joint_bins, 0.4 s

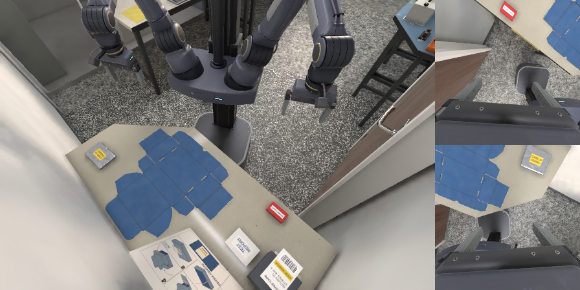R joints -10 5 -1 104 -20 75 16, 382 -229 302, 0 0 -100, 0 -100 0, 110. L joints 18 6 -1 91 -19 77 -16, 384 410 307, 0 0 -100, 0 -100 0, 110. Torso joints 517. Base. Camera 885 289 839, -50 -18 -85, -29 96 -3

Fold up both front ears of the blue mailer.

128 128 128 128 128 128 127 255 128 128 128 128 128 128 128 255 128 152 196 101
